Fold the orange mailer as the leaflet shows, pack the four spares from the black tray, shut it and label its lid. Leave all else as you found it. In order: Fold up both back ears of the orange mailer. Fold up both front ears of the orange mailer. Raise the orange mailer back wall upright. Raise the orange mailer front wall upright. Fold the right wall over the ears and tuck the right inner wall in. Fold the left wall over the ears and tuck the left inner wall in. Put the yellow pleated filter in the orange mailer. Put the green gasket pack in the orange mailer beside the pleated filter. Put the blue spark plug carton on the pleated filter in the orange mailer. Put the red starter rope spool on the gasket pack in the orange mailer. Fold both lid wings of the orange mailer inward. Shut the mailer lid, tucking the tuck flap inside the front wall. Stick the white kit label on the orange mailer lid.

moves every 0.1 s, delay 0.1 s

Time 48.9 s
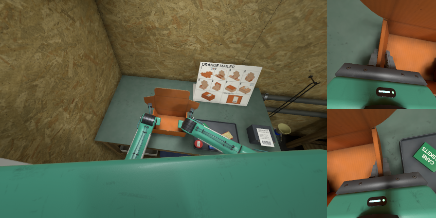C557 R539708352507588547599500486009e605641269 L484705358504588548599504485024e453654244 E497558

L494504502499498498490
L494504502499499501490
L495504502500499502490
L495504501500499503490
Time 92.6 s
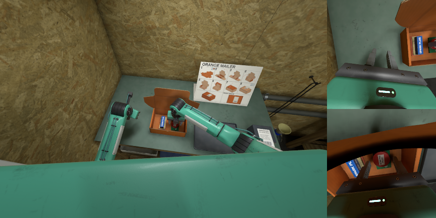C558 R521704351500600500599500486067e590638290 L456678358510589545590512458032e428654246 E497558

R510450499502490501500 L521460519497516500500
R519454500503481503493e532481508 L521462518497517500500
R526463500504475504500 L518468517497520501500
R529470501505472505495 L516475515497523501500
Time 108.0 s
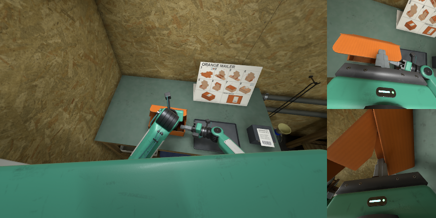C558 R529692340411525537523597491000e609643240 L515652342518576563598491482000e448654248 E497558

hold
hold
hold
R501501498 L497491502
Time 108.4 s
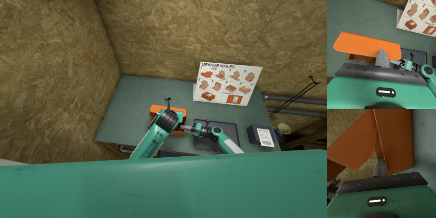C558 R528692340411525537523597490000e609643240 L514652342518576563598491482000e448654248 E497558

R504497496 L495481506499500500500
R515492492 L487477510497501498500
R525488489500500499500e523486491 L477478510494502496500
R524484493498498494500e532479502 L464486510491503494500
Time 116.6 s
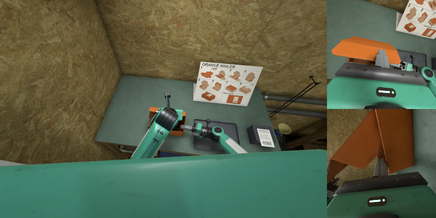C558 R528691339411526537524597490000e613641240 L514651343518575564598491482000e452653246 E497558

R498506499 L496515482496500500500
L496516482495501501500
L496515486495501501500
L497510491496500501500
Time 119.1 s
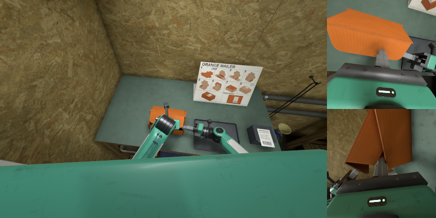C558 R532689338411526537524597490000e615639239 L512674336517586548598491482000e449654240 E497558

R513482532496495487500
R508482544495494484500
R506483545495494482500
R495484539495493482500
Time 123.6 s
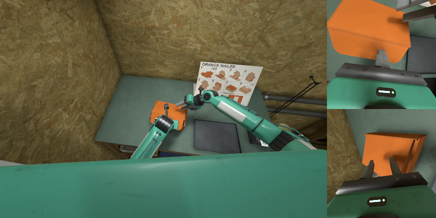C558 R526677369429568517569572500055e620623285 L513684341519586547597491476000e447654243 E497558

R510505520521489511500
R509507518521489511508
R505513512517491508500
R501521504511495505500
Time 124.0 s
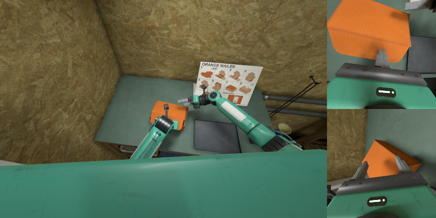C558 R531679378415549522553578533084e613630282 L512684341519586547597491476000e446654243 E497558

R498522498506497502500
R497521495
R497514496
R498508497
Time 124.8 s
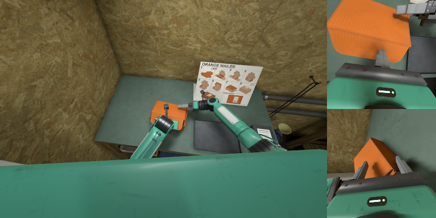C558 R531691378412543522548576544084e605636281 L512684341519586547597491476000e446654243 E497558

R504500498500502500500 L503507508
L502503508
L502498506500500500500
L502493505
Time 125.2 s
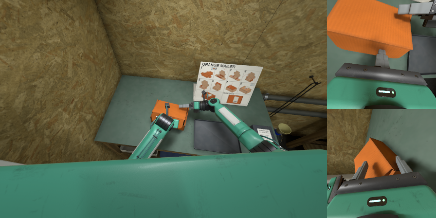C558 R533691378413542525549576543084e606636280 L514686344520587545596491473000e447654246 E497558

L502489506
L502487506
L502488506
L501490506
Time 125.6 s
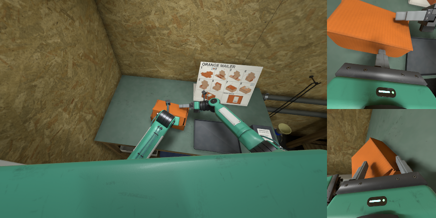C558 R533691378413542525549575543085e606636280 L514682346520587544596491474000e449653249 E497558

L501494504
hold
L500499500
hold
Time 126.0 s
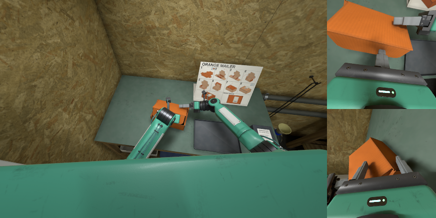C558 R533691378413542525549575543085e606636280 L515680348520587544596491474000e449653251 E497558

hold
L502501504500502500500
L503503507500504500500
L503503508501503499500
L501503506
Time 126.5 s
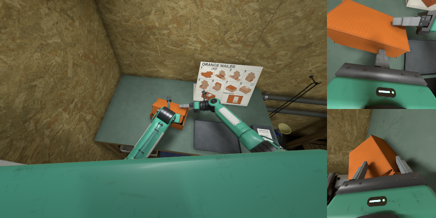C558 R533691378413542525549575543085e606636280 L516680349521588543595492471000e449653253 E497558

L500502505
L500501504
L500500503
hold
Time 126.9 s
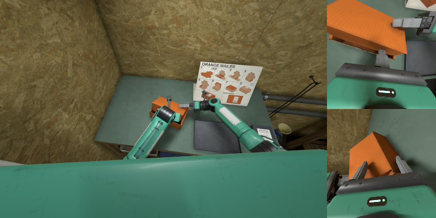C558 R534691378413542525549576543085e606636280 L516682351522587544595491470000e449652254 E497558

hold
hold
R496501495504496499500 L499503500
R495502493508494498500 L499507500
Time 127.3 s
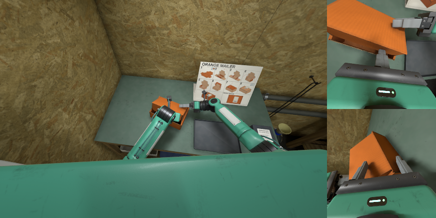C558 R534691378413542525549576543085e606636280 L516682351522587544595491470000e449652254 E497558

R495503493509495497500 L499509499
R496503493508495497500 L498510498
R496503493507495498500 L498510497e495500499
R497504493507496498500 L498509496
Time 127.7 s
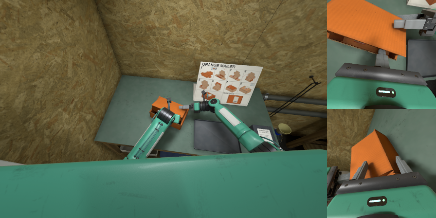C558 R533691377413542525549568555085e605637279 L516686350522587544595491470000e449653253 E497558

R497503494504497498500 L498505498
R497503495
hold
hold
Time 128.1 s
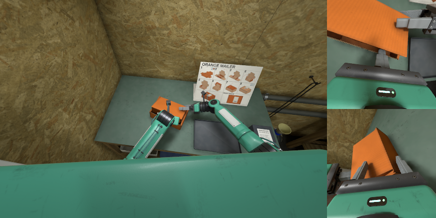C558 R533691377413542525548564560085e605637278 L515689349522587543595491470000e447653252 E497558

R497503495502498499500 L497497494
R497504494505496498500 L493495488
R497504492509494497500e500500500 L491494484
R497504492512493496500 L490493482
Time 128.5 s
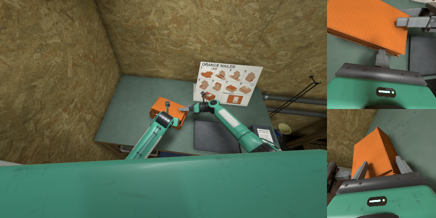C558 R532692375412542525547560565085e605637277 L514688346522587544595491470000e446653250 E497558

R498504493513493496500 L486490484
R498505493514493496500 L481488489
R498505493514493496500 L480486495
R498505494513493495500 L480486499
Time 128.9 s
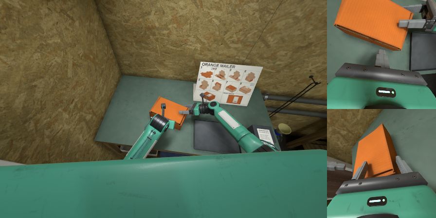C558 R532694374412541525543543579085e605638276 L507684341522587544595491470000e441654244 E497558

R498505495512494496500 L482488502
R498504495510495497500 L485490503
R499504496 L490493503
R500505496502498498500 L494496502
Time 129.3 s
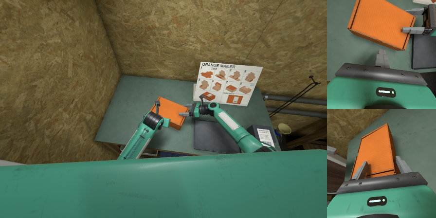C558 R532694373412541525538529588084e604639275 L501679342522587544595491470000e437655244 E497558

L497498501
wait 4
L500499499
L501499499
hold
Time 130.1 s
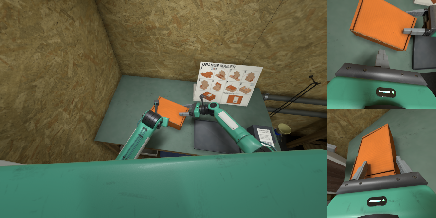C558 R532694373412541524538529588084e604639275 L500679343522587544595491470000e436655245 E497558

hold
hold
R504497497501499498496
R508487498501499498476
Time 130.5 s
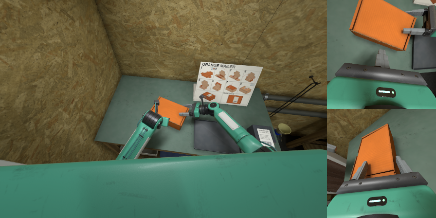C558 R532694373412541524538529588084e604639275 L500679343522587544595491470000e436654245 E497558

R510475499
R509469496501500499490e522488497
R506474495e519490497
R503483496
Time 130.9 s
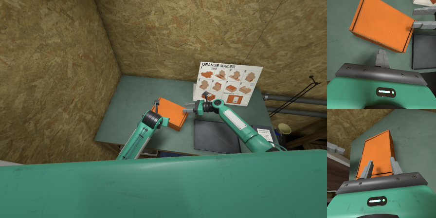C558 R536684371413542524538528588052e611636273 L500678342522587544595491470000e436655245 E497558

R501491497
R501495499
hold
R499498499
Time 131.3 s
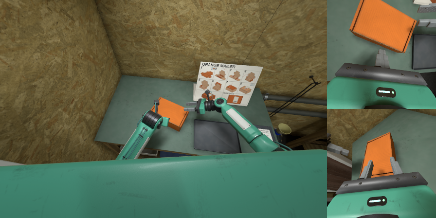C558 R537681371413542524538528588052e615634272 L500678342522587544595491470000e436654245 E497558

hold
hold
R515496494486513510493 L499499499
R533492490471526521487
R543491487465532525500
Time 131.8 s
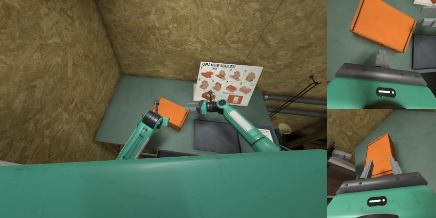C558 R542680369412537530545544578040e616634268 L500678342522587544595491470000e437654244 E497558

R544491486464533524495
R544493486464533522500e527485461
R544495486464533521496e532476466
R546498485466535519500e536469469
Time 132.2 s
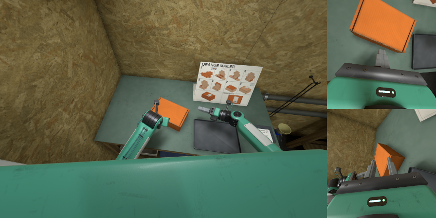C558 R561677364422530555545588516030e626631251 L500678343522587544595491470000e436655245 E497558

R549500483469538516500e540459476
R550503481477540509500
R551503479484541502500
R556503472492538491500
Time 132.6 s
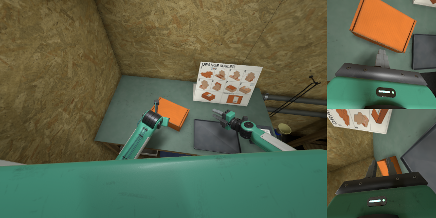C558 R583678357454544577518590460030e643613240 L500678343522587544595491470000e436655245 E497558

R563502464499534479500
R564501457503526473500
R560499454504517474500
R558500453506510480500
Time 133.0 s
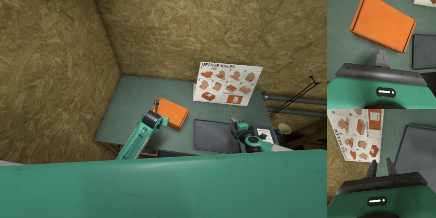C558 R610678340506550586522584450030e654593240 L500678343522587544595491470000e436654245 E497558

R554503454507505487500
R552507454508503495500
R550510455507502504500
R547513455505502512500
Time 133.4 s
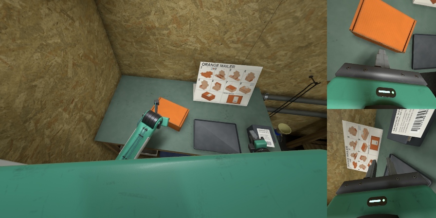C558 R633681320519540590530585456030e658582235 L500678343522587544595491470000e436654245 E497558

R544515456504504518500
R537515462502506519500
R528513471500506517500
R518508481500505512500
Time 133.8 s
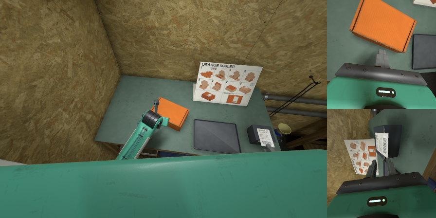C558 R651687303514539591506591460030e659576234 L500678343522587544595491470000e435654246 E497558

R510504488500504507500
R505502494500502504500
R502500497500501502500
R500499498
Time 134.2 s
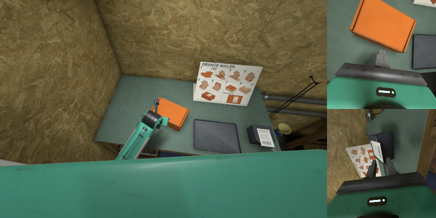C558 R655690299513541590494591460030e659576233 L500678343522587544595491470000e436654245 E497558

hold
hold
R502503500507501499500
R505507503514501498496
R505508509516501498500
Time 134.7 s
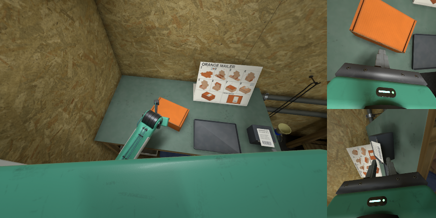C558 R656690299514537592494593463030e658579230 L500679343522587544595491470000e436654245 E497558

R503506515515500498500
R502504518511500498500
R501502519507500498496
R501500516
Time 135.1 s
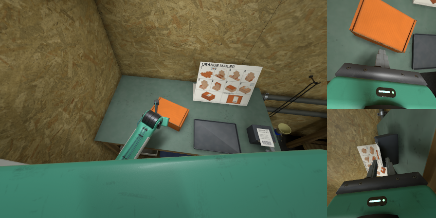C558 R658693305515517597497599484026e651595225 L500678343522587544595491470000e435655246 E497558

R501499511
R501498505
hold
R499499499
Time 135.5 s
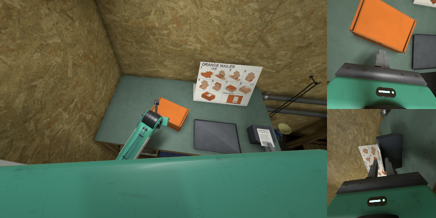C558 R659694310515514598498599486022e650598225 L500678343522587544595491470000e436654245 E497558

R499499499500500500478
hold
hold
hold
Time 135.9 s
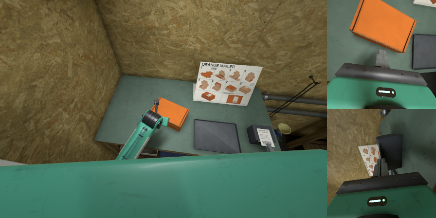C558 R659693310515514598498599487001e650598226 L500678343522587544595491470000e436654246 E497558

R499501499
hold
hold
R499496499
R499491499
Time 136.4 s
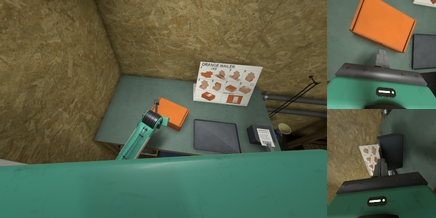C558 R659693310515513598498599487000e650598226 L500678343522587544595491470000e436654246 E497558

R499482499
R496477500
R484475504500501500500
R470476508500502500500
